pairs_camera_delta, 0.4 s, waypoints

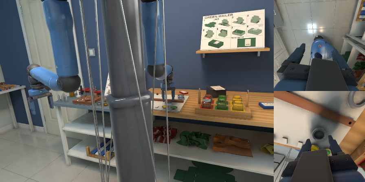R 228 61 1370, 7 96 26, 99 -9 7, 61. L -537 104 1077, 7 96 26, 61 -25 75, 94. Base. Camera 1284, -7 -96 -26

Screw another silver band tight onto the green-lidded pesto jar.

R: position x=+3 y=+26 z=+19 rotation rx=+0.1 ry=+0.0 rz=+0.1 | L: position x=+0 y=+0 z=+0 | base forward=+0 left=+0 turn_left=+0.0
